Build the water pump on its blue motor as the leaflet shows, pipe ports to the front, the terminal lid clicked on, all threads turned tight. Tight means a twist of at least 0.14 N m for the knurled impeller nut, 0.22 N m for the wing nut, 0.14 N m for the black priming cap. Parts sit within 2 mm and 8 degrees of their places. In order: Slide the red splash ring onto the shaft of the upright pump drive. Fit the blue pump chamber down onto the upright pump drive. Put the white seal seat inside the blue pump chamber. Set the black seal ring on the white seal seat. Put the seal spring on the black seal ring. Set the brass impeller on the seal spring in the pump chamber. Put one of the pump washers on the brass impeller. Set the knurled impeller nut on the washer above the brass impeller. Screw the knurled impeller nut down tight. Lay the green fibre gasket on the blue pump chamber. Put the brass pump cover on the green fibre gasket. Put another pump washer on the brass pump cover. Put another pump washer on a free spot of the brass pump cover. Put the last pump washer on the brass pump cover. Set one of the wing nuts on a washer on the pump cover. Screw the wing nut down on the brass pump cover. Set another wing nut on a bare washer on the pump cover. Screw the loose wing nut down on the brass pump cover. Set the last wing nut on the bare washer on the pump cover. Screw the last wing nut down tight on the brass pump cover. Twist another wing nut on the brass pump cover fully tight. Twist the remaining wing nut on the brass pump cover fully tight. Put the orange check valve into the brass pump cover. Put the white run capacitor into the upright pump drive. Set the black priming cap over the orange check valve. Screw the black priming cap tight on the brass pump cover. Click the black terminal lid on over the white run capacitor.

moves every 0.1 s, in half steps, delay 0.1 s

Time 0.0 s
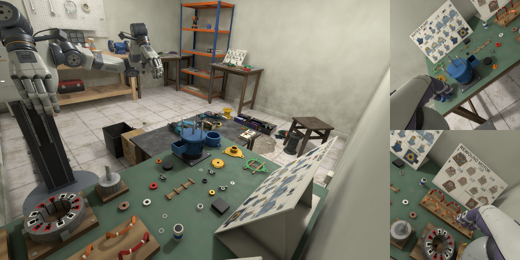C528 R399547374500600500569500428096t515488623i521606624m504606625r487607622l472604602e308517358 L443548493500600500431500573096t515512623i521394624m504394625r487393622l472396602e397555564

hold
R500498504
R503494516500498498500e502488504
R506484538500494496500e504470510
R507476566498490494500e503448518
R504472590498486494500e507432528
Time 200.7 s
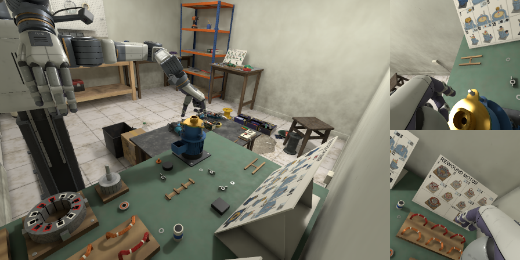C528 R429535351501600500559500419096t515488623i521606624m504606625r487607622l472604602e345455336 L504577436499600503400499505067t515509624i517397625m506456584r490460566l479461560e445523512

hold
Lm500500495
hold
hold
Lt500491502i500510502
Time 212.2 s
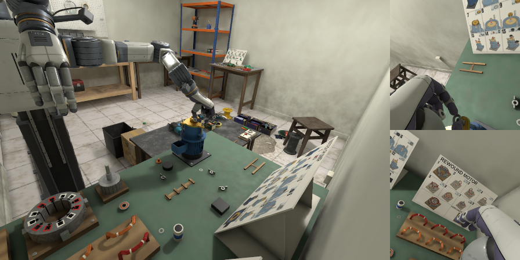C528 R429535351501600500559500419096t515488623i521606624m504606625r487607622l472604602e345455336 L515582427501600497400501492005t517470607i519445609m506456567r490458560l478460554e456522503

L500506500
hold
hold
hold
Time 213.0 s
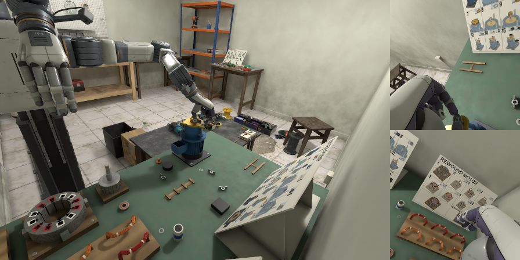C528 R429535351501600500559500419096t515488623i521606624m504606625r487607622l472604602e345455336 L515583427501600497400501492005t517470607i519445609m506456567r490458560l478460554e456522503

Lt499507500i499488499m500500502r500501502l500500501
Lt500502499i499490499m500501504r500500502l500500502
Lt500498499i499494499m500501505r500500503l500500503
Lm500500504r500500503l500500502
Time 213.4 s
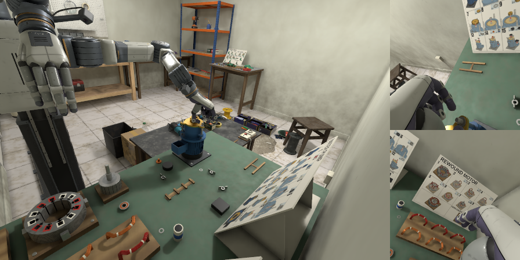C528 R429535351501600500559500419096t515488623i521606624m504606625r487607622l472604602e345455336 L515583427501600497400501492015t517476607i518434608m506456570r490459561l478460556e456522503

Lm500500503l500500502
Lt500499500r500500502
Lr500500502
hold
Lr500501501l501501501
L500498500t500501500i500499500
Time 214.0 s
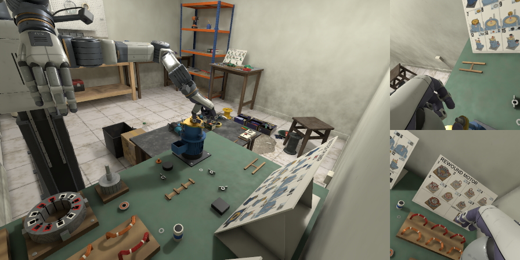C528 R429535351501600500559500419096t515488623i521606624m504606625r487607622l472604602e345455336 L515583427501600497400501492012t517472606i518433608m506457574r490459566l478460559e456522503

L500480500500498500500
L502456500500494500500
L506428498500486500500
L512412497500476500500
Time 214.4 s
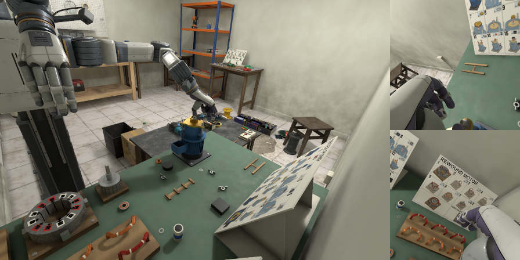C528 R429535351501600500559500419096t515488623i521606624m504606625r487607622l472604602e345455336 L515576427502600497401501488014t517473606i518433608m506457574r490460566l479461559e456522503

L528400491500468500500
L545396484500464500500
L563402477500462500500
L575418469500462500500
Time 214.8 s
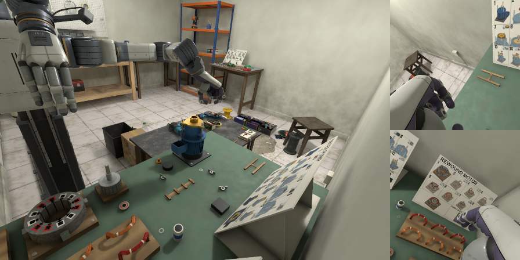C528 R429535351501600500559500419096t515488623i521606624m504606625r487607622l472604602e345455336 L523556425502600496406501466014t517473606i518433608m506457574r490460566l479461559e465521494

L584454455502462500500
L578498445502464500500e556482396
L544552444502462500500e542490412
L504588454500462498500e527500439
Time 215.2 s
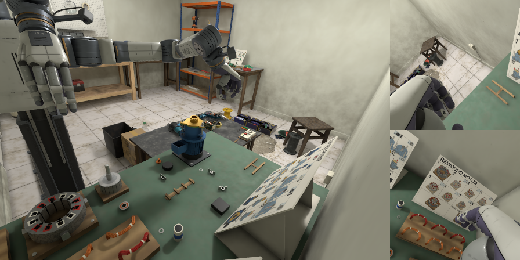C528 R429535351501600500559499419096t515488623i521606624m504606625r487607622l472604602e345455336 L537553415502600497418500443014t517473606i518432608m506457574r490460566l479461559e475517475

L469610467500462498500
L455612476500464498500
L449610482500464500500
L447610486500462500500
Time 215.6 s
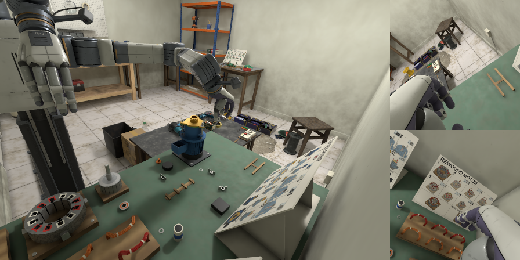C528 R429535351501600500559499419096t515488623i521606624m504606625r487607622l472604602e345455336 L529575410504600498434501424014t517473606i518432608m506457574r490460566l479461559e478521468

L448612488500462500500
L450610490500462500500e510526460
L452612492500462502500e508530458
L458612494500464500500e508532452
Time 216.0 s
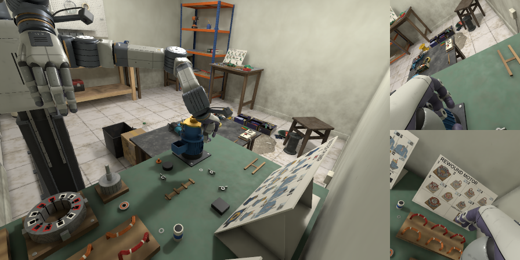C528 R429535351501600500559500419096t515488623i521606624m504606625r487607622l472604602e345455336 L519597408504600499456501410014t517473606i518432608m506457574r490460566l479461559e480526460

L464614496500464500500
L472612497500466500500
L480600497500468502500
L488586499500474500500
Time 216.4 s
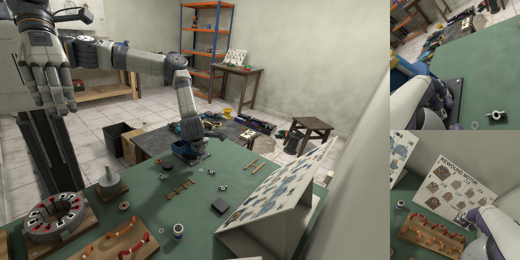C528 R429535351501600500559500419096t515488623i521606624m504606625r487607622l472604602e345456336 L513619407504600501478502402014t517473606i518432608m506457574r490460566l479461559e481535451

L496566500498480500500
L500552502498488500500
L500528500500494500500
hold
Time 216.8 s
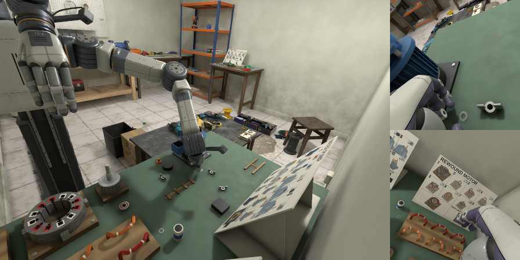C528 R429535351501600500559500419096t515488623i521606624m504606625r487607622l472604602e345456336 L513629407504600501488501401014t517473606i518432608m506457574r490460566l479461559e480541446

L500500500500500500500
hold
hold
L508508500
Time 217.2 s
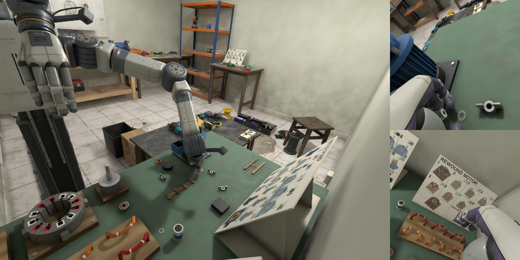C528 R429535351501600500559500419096t515488623i521606624m504606625r487607622l472604602e345456336 L513629407504600501488501401014t517473606i518432608m506457574r490460566l479461559e480541446

L514514501
L512518501
L506516500
L500510500
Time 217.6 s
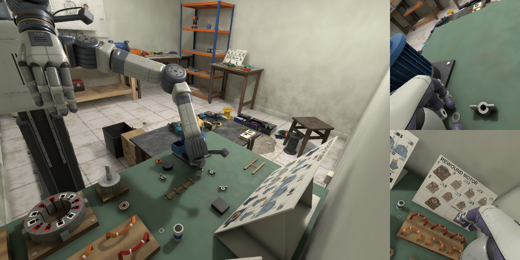C528 R429535351501600500559500419096t515488623i521606624m504606625r487607622l472604602e345456336 L515632407504600501488501401014t517473606i518432608m506457574r490460566l479461559e480542444

hold
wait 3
Lt500495500i500505500
hold
hold
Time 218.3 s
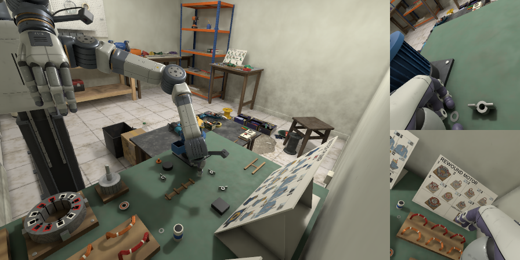C528 R429535351501600500559500419096t515488623i521606624m504606625r487607622l472604602e345456336 L515633407504600501488501401011t517472606i518435608m506457574r490460566l479461559e480542444

Li500505500
hold
Lt500498500i500505500
L500504500t500497500i500505500
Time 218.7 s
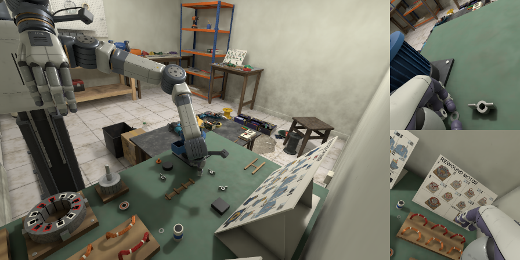C528 R429535351501600500559500419096t515488623i521606624m504606625r487607622l472604602e345456336 L515633407504600501488501401005t517468606i518440608m506457574r490460566l479461559e480542444

L500502500t500497500
Lt500501500i500501500
Lt500499498i500502498m500500499r500500499l500500499
Lm500500497r500500497l500500497
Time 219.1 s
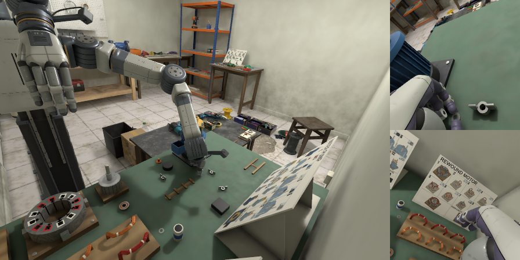C528 R429535351501600500559500419096t515488623i521606624m504606625r487607622l472604602e345456336 L515633407504600501488501401004t517468606i518442608m506457574r490460566l479461559e480542444

Lt501497499i501503499
Lm500500497r500500497
Lm500500497r500500497l500499498
Lt500498499m500500497
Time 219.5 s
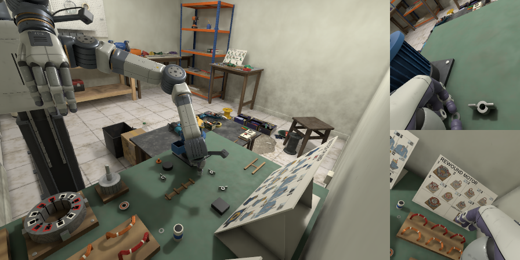C528 R429535351501600500559500419096t515488623i521606624m504606625r487607622l472604602e345456336 L515633407504600501488501401003t518467606i519441608m506457570r491460562l479461556e480542444

hold
L502496500r499499499
L502490500
L502472500
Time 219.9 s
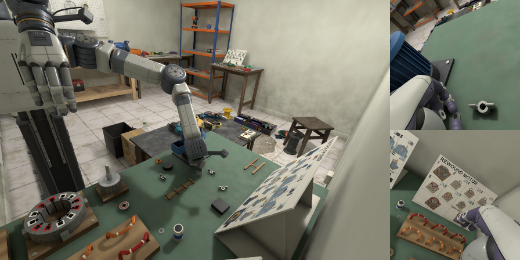C528 R429535351501600500559500419096t515488623i521606624m504606625r487607622l472604602e345456336 L515632407504600501488501401003t518467606i519442608m506457568r490459560l478460555e480542445

L500452500
L500438500
L500434500
L500434500
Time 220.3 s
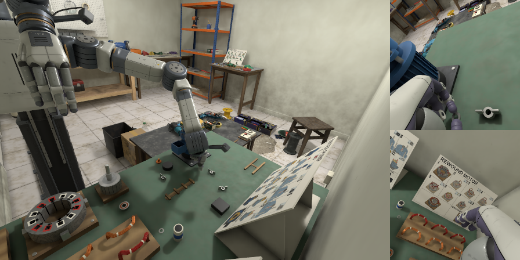C528 R429535351501600500559500419096t515488623i521606624m504606625r487607622l472604602e345456336 L515623407504600501488501401003t518467606i519442608m506457568r490459560l478460555e480538449

L500434500
L500448500
L500472500
hold
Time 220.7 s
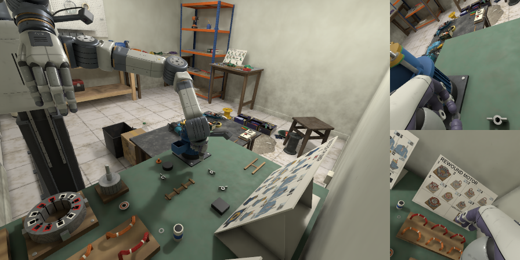C528 R429535351501600500559500419096t515488623i521606624m504606625r487607622l472604602e345456336 L515611408504600501488501401003t518467606i519442608m506457568r490459560l478460555e481534452

hold
hold
L500500500
R500498500 L500498500
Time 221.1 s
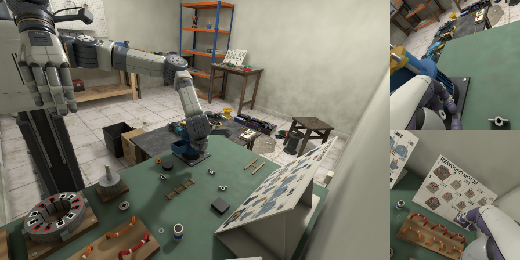C528 R429535351501600500559500419096t515488623i521606624m504606625r487607622l472604602e345456336 L515611407504600501488501401003t518467606i519442608m506457568r490459560l478460555e481534452

R500490500e500490500 L500488500e502484498
R500472500e500472500 L500474500e502466498
R500456500e500456500 L500458500e500454498
R498450500e500450500 L500452500e500452500
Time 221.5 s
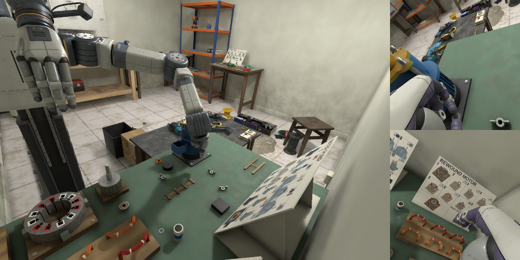C528 R430530351501600500559500419096t515488623i521606624m504606625r487607622l472604602e344451336 L515606407504600501488501401003t518467606i519442608m506457568r490459560l478460555e481529452

R498460500e502456500 L500458500e500456498
R500474500e502470500 L500472500e500470498
hold
hold
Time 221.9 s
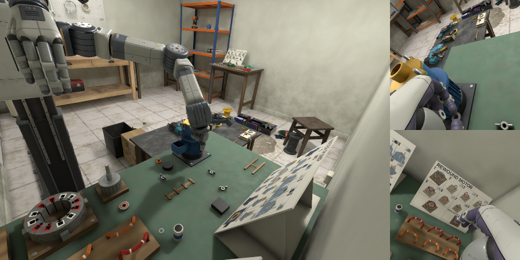C528 R429524351501600500559500419096t515488623i521606624m504606625r487607622l472604602e345445336 L515600407504600501488501401003t518467606i519442608m506457568r490459560l478460555e481522451

hold
hold
hold
L498476502500514500500
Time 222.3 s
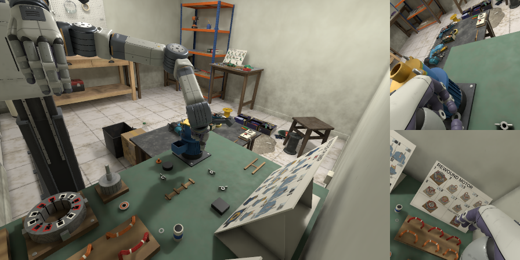C528 R429524351501600500559500419096t515488623i521606624m504606625r487607622l472604602e345445336 L515601407504600501488501401003t518467606i519442608m506457568r490459560l478460555e481523452

L498454508500530500500
L497434522500548500500
L495428536500558500500
L492424550500566500500
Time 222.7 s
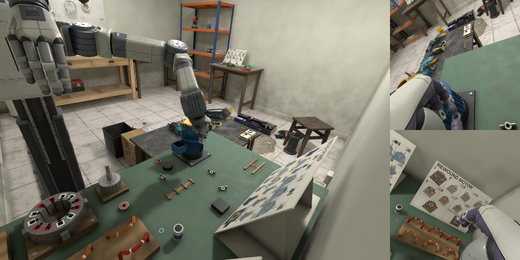C528 R429524351501600500559500419096t515488623i521606624m504606625r487607622l472604602e345445336 L514590411504600500461501408003t518467606i519442608m506457568r490459560l478460555e480517462

L490428560500568500500
L489438572500568500500
L489446578500568500500
L489454582500570500500
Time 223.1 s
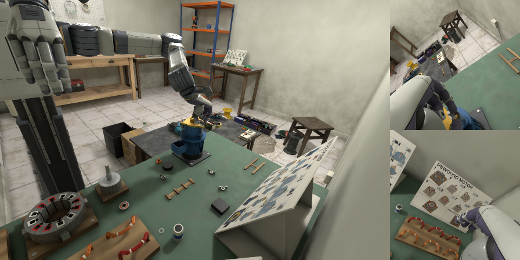C528 R429524351501600500559500419096t515488623i521606624m504606625r487607622l472604602e345445336 L512577424503600498424501435003t518467606i519442608m506457568r490459560l478460555e470511487

L489460584500570500500e398484630
L486472590500568500500e381486621
L486486590500568500500
L487508584500564500500
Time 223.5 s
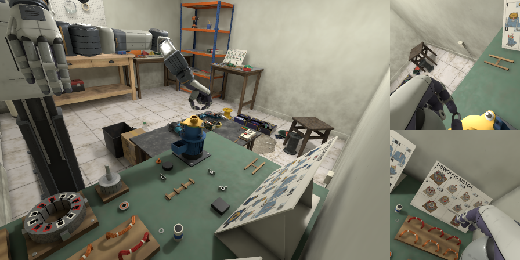C528 R429524351501600500559500419096t515488623i521606624m504606625r487607622l472604602e345445336 L510571441502600497403501476003t518467606i519442608m506457568r490459560l478460555e448508510

L489526568500558500500
L494538542498544500500
L499540518498528500500
L502528504
